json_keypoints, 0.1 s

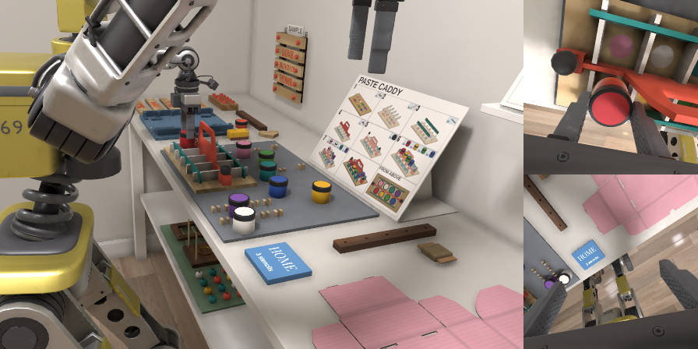R 420 -200 408, 0 0 -100, -19 -98 0, 110. L 238 516 88, 0 0 -100, 20 -98 0, 47. Base. Camera 131 -798 487, 23 90 -37, 97 -23 6
{"right": {"points": [419.9, -200.2, 528.0, 432.1, -136.0, 408.2, 407.4, -263.6, 407.9]}, "left": {"points": [237.7, 515.8, 207.6, 244.3, 482.9, 87.5, 231.1, 548.9, 87.6]}, "base": [0.0, 0.0, 0.000]}

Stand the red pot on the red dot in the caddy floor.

{"right": {"points": [419.8, -200.3, 527.5, 432.0, -136.1, 407.7, 407.3, -263.7, 407.4]}, "left": {"points": [237.4, 515.6, 194.8, 243.8, 484.0, 74.8, 231.1, 547.3, 74.9]}, "base": [-0.2, 0.0, 0.000]}
